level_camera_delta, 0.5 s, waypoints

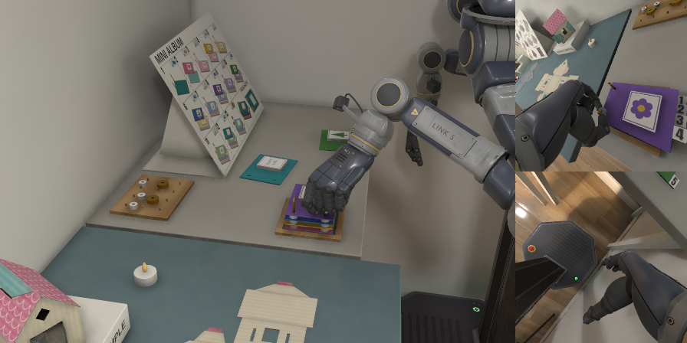R 463 640 1350, 62 76 -18, -76 64 9, 96, tips 15 -12 123, 21 106 124, 4 106 125, -13 107 122, -28 104 102. L 125 560 905, -2 100 4, 84 0 54, 3, tips 18 -33 106, 19 -59 107, 6 -45 63, -10 -42 56, -22 -42 51. Base. Camera 1401, 0 46 89, 100 0 0

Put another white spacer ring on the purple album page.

R500501500500500501500 L500511501500500500502t500502500i500499500m500500500r500501501l500500500 B499500500
